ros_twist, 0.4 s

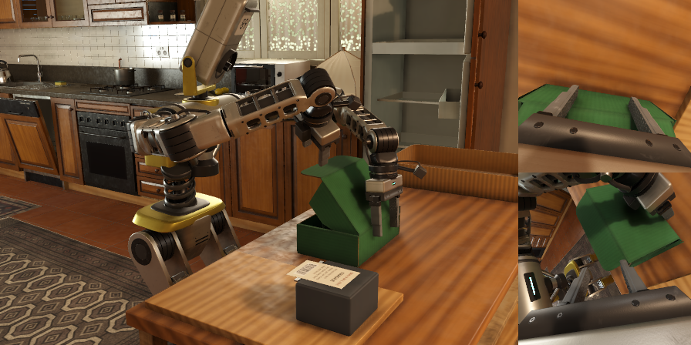R 464 -101 1116, -34 54 -77, 79 -27 -54, 55. L 594 14 920, 11 -8 -99, -1 -100 8, 90. Base. Camera 1086 -1204 1405, -56 79 -26, 82 57 -3

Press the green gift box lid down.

right_twist: {linear: {x: 0.020, y: 0.132, z: -0.006}, angular: {x: -0.82, y: -0.90, z: 0.67}}
right_gripper: {position: 0.055}
left_twist: {linear: {x: 0.000, y: 0.000, z: 0.000}, angular: {x: 0.00, y: 0.00, z: 0.00}}
left_gripper: {position: 0.090}
cmd_vel: {linear: {x: 0.000, y: 0.000}, angular: {z: 0.000}}
